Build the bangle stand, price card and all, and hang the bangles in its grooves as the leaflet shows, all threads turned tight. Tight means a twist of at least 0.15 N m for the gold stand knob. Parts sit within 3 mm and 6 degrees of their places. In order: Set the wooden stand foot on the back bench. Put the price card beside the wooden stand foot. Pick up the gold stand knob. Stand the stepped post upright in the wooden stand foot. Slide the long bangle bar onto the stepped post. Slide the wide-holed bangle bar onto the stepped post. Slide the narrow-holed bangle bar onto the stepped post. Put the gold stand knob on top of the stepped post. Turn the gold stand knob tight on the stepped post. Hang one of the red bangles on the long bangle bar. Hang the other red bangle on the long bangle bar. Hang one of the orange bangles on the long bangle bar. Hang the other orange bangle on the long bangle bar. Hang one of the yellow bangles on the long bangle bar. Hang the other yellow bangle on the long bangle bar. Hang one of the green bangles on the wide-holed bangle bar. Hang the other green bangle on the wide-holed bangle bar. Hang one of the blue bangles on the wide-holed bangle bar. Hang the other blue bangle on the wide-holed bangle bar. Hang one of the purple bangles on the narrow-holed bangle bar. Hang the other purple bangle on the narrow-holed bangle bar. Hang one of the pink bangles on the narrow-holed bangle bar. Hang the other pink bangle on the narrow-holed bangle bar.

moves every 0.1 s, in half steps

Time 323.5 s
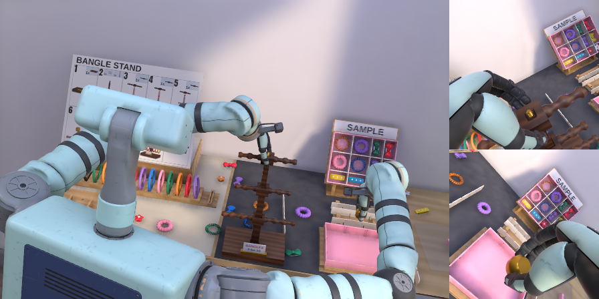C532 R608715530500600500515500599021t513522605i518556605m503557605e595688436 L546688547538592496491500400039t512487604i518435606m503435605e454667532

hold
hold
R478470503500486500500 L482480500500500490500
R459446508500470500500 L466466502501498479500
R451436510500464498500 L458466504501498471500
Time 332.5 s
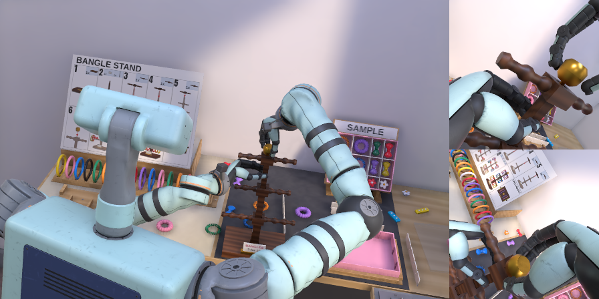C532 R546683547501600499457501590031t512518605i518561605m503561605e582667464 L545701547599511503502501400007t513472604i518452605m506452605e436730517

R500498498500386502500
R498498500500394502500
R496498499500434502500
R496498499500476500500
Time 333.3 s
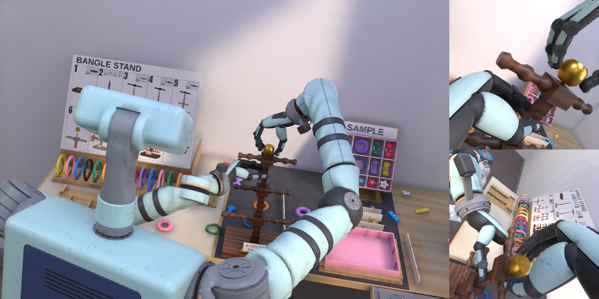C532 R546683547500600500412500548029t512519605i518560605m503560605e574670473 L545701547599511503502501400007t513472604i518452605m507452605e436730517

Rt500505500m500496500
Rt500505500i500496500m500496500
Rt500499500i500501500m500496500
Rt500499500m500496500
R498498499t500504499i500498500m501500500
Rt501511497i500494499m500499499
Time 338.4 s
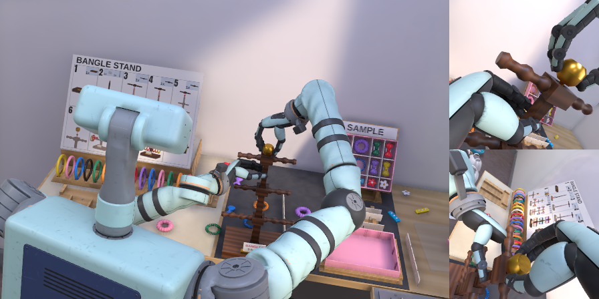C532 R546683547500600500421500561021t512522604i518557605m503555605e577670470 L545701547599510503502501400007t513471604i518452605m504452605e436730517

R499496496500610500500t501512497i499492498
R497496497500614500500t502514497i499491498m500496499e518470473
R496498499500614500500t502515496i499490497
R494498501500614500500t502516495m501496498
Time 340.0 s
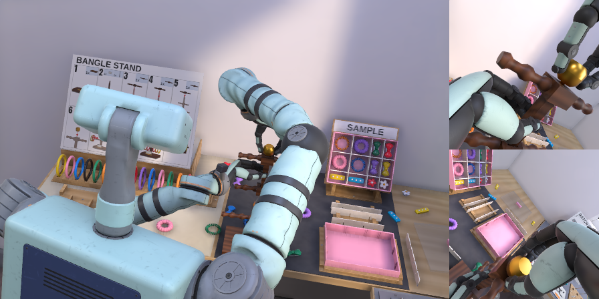C532 R546683547500600500600500502026t511519605i518558605m503557605e552638477 L545701547599510503502501400007t514472604i518452605m504452605e436730517

Rt501498499 Lm500515491
Rt500498499m500502500
Rt500499500m500501500
R500498498500492500500t501500500m500501500 Lm502514492
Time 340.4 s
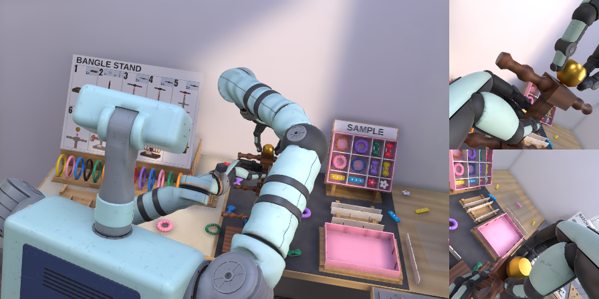C532 R546683547500600500600500502031t512517604i518560605m503560605e552638478 L545701547599510503502501400007t513472604i518452605m502452605e436730517

R497498497500452500500i500501500
R497500497499408502500
R501498496500390502500e603566465
R501496496502386501500
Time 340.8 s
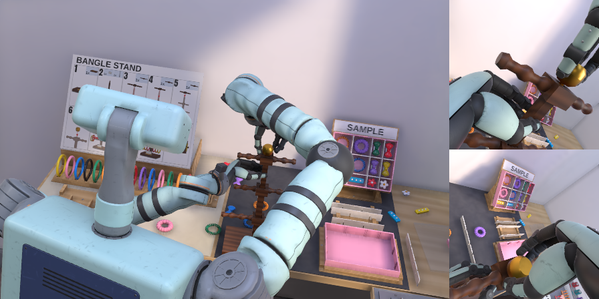C532 R545683547500600499582501557031t512517604i518561605m503561605e567645471 L545701547599510503502501400007t513472604i518452605m502452605e436730517

R501498498500386502500
R500496498500386500500
R499496496500386500500
R499498496500386502500
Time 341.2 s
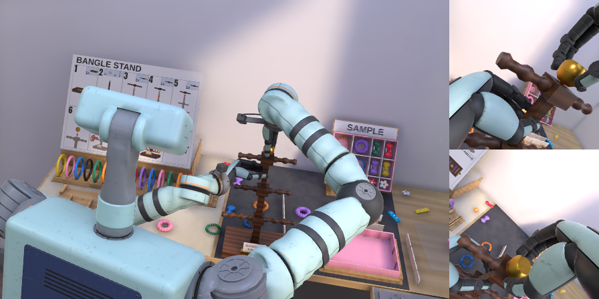C532 R546683547501600499510501600031t512517604i518561605m503561605e581661464 L545701547599510503502501400007t513472604i518452605m502452605e436730517

R500498498500386502500
R500498498500386502500
R498500499500386502500
R496500499500394502500t500502500i500497500m500498500
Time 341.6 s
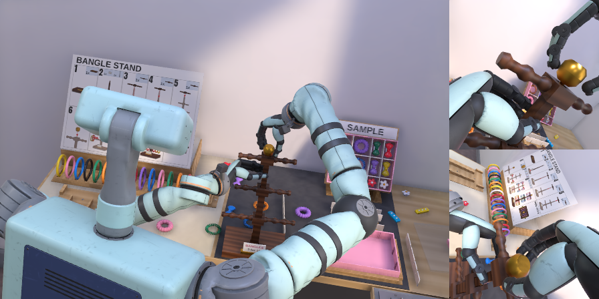C532 R546683547501600500430501572031t512517604i518561605m503561605e579670468 L545701547599511503502501400007t513472604i518452605m502452605e436730517

R496498499500434502500t500504500i500495500m500496500
R496496499500476500500i500495500m500496500 Lt504464479
Rt500503500i500495500m500496500
Rt500499500i499500500m500495500
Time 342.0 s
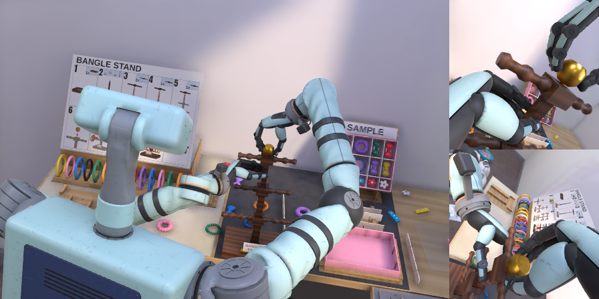C532 R546683547500600500412500547024t513520604i518557606m503556605e575669473 L545701547599510503502501400007t513472604i518452605m502452605e436731517

hold
Rm500495500
R498498499t501505499i500495499m500499499
Rt501510498i500492498m500498498
Rt501508499i500494499m500499499
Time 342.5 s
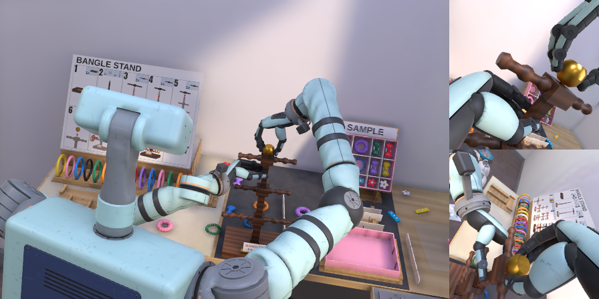C532 R546683547500600500412500548021t513521604i517556605m503554605e575669473 L545701547599510503502501400007t513472604i518452605m502452605e436731517

R500498498500508500500t500508499i500494499
R500496498498550500500t500509498i500493498m500498499
R498496499500584500500t501510498i500492498m500497499
R497496497502562500500t502510498i500491498
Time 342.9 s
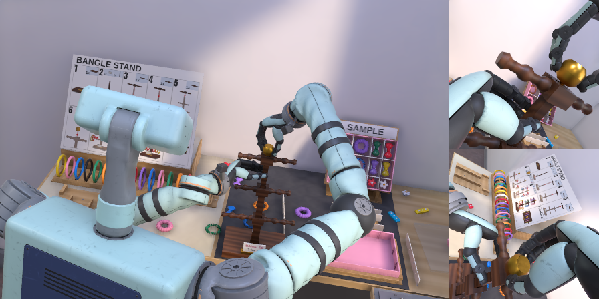C532 R546683547500600500437500578020t511521604i518555605m503553605e580669467 L545701547599510502502501400007t513472604i518452605m502452605e436730517

Rt503512497i500491497m501496499
Rt503510498i499492498m501497499
Ri499493498m500498499
R498496499500508500500
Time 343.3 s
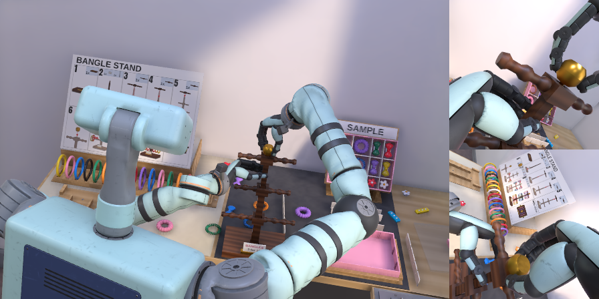C532 R546683547500600500441500581020t512521604i518555605m503553605e581669466 L545701547599510502502501400007t513472604i518452605m502452605e436731517

R497496497500548500500
R498498499500592500500e510474481
R498496499500610500500t503511497i499491497
R496496499500614500500t503513496m500497499
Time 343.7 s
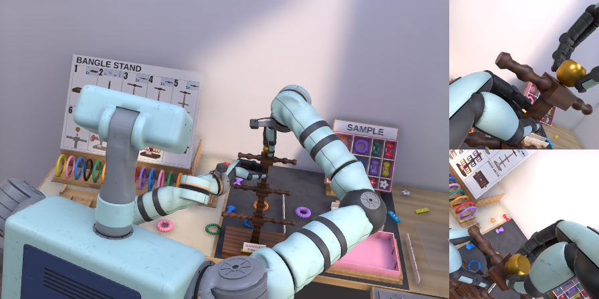C532 R546683547499600499505501600020t512521604i517555605m503553604e582663463 L545701547599510503502501400007t513472604i517452605m502452605e436730517

R496498501500614500500t504515496i500490497
R496496501500614498500i500490497
R498496500500616498500
R498496500500616498500
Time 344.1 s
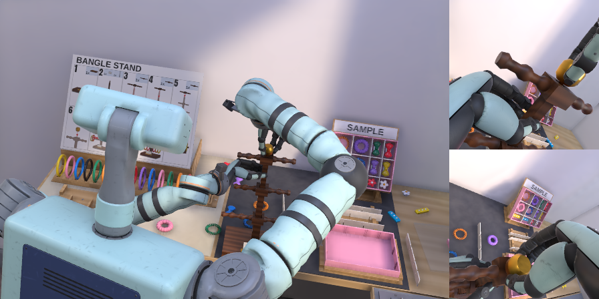C532 R546684547498600499580502560019t512522604i518555605m503553604e571648469 L545701547599510503503501400007t513471604i518452605m502452605e436730517

R500496500499614496500 Lt503464479m502515491
R500496500499606496500t503511497i499492498
R498494500501566496500t501504500i500497500m500499500
R498494499501524498500t500499500i500501500m500501500
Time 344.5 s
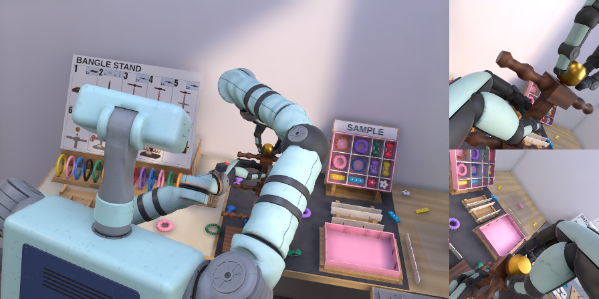C532 R546683548500600500600500503021t511521604i518555605m503553605e553638477 L545702548599510503503501400007t513471604i518452605m508452605e436730517

Rt501499500i500501500m500501500
Rt501499500i500502500m500502500
Rt501498500i500502500m500502500
Rt501497500i500503500m500503500
